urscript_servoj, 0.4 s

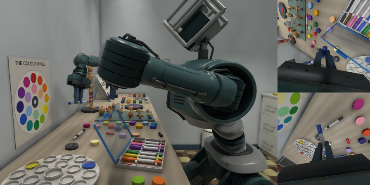R joints 108 29 -103 67 122 -81 65, 571 -131 175, 0 34 -94, -49 -82 -30, 11. L joints 105 31 -82 113 -77 68 -94, 391 -27 222, 14 -52 -85, 3 86 -52, 14. Torso joints 273. Base. Camera 289 728 331, -1 -99 -13, -100 1 1
servoj([1.8825, 0.5082, -1.7915, 1.1622, 2.1302, -1.4155, 1.1299]) # right
rq_move(230) # right
servoj([1.8315, 0.5440, -1.4234, 1.9773, -1.3475, 1.1797, -1.6484]) # left
rq_move(224) # left
set_torso([0.273])
set_base([0.000, 0.000, 0.0000])

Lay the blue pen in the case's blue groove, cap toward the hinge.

servoj([1.8890, 0.5771, -1.6487, 1.3647, 2.2046, -1.3339, 0.8003]) # right
rq_move(254) # right
servoj([1.8444, 0.4096, -1.4410, 1.8470, -1.3891, 1.1624, -1.5954]) # left
rq_move(255) # left
